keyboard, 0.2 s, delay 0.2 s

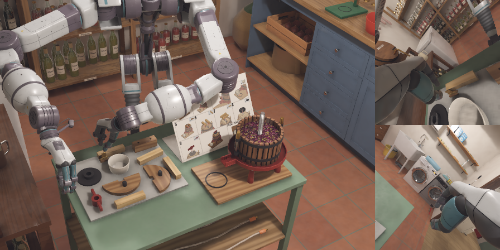R -391 1210 1172, -1 93 -38, 58 -30 -75, 37, tips 22 29 153, 30 87 155, 6 87 154. L -322 1345 1546, -29 95 -11, 67 12 -74, 4, tips 21 -40 153, 24 -76 155, 8 -55 93. Base. Camera 1449, 2 62 78, 100 -3 0

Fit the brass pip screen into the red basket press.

L> f1
